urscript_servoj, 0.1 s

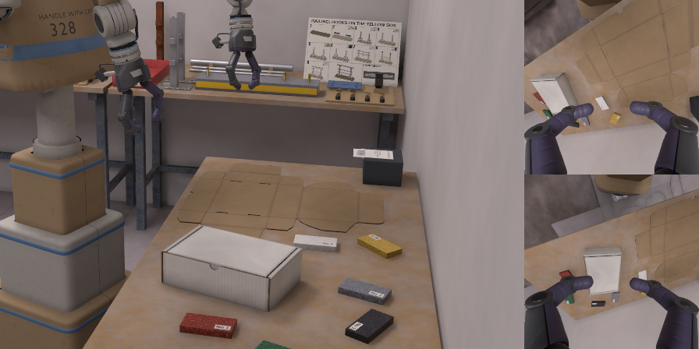R joints 106 36 -99 93 -74 8 58, 475 -234 312, 21 17 -96, -3 98 17, 48, tips 0 -33 130, 0 32 131. L joints 108 26 -103 90 -70 9 66, 478 170 313, 20 -17 -96, 4 98 -17, 48, tips 0 33 130, 0 -32 130. Torso joints 597. Base. Camera 1422 -1524 786, -44 83 -34, 88 47 3
servoj([1.8483, 0.6344, -1.7330, 1.6281, -1.2923, 0.1333, 1.0090]) # right
rq_move(157) # right
set_thumb([0.000, -0.033, 0.130]) # right
set_index([0.000, 0.032, 0.131]) # right
servoj([1.8843, 0.4482, -1.7981, 1.5788, -1.2254, 0.1607, 1.1435]) # left
rq_move(158) # left
set_thumb([0.000, 0.033, 0.130]) # left
set_index([0.000, -0.032, 0.130]) # left
set_torso([0.597])
set_base([0.000, 0.000, 0.0000])

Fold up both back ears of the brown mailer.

servoj([1.8434, 0.6346, -1.6962, 1.6202, -1.3247, 0.1300, 1.0011]) # right
set_thumb([0.000, -0.033, 0.131]) # right
servoj([1.8805, 0.4486, -1.7642, 1.5712, -1.2569, 0.1573, 1.1345]) # left
set_thumb([0.000, 0.032, 0.130]) # left
set_torso([0.572])
